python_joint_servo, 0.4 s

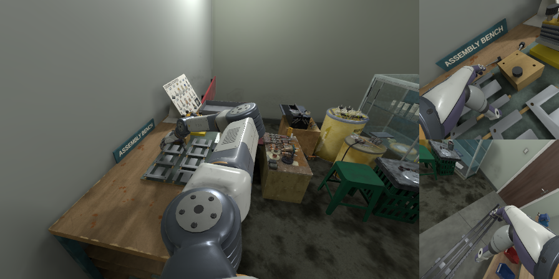R joints 96 15 -73 84 -121 94 -117, 625 1 275, 0 0 -100, 100 0 0, 96, tips 15 -12 123, 21 106 124, 4 106 125, -13 107 122, -28 104 102. L joints 96 61 109 71 -108 -28 31, -20 881 34, 10 23 -97, 88 -48 -2, 96, tips 15 3 124, 23 -125 113, 4 -126 121, -14 -125 114, -33 -107 101. Torso joints 672. Base. Head 83 31. Camera 61 89 556, 10 85 -52, 99 -12 0
right.servo_j([1.678, 0.254, -1.271, 1.459, -2.105, 1.645, -2.037])
right.gripper.move(0.096)
right.move_thumb(0.015, -0.012, 0.123)
right.move_index(0.021, 0.106, 0.124)
right.move_middle(0.004, 0.106, 0.125)
right.move_ring(-0.013, 0.107, 0.122)
right.move_little(-0.028, 0.104, 0.102)
left.servo_j([1.683, 1.059, 1.899, 1.247, -1.879, -0.482, 0.547])
left.gripper.move(0.096)
left.move_thumb(0.015, 0.003, 0.124)
left.move_index(0.023, -0.125, 0.113)
left.move_middle(0.004, -0.126, 0.121)
left.move_ring(-0.014, -0.125, 0.114)
left.move_little(-0.033, -0.107, 0.101)
torso.move(0.672)
base.move(0.000, 0.000, 0.000)
head.move(1.450, 0.549)

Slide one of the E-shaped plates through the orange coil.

left.servo_j([1.666, 1.081, 1.927, 1.227, -1.881, -0.469, 0.546])
left.move_index(0.023, -0.126, 0.113)
left.move_middle(0.004, -0.127, 0.121)
left.move_little(-0.033, -0.110, 0.098)
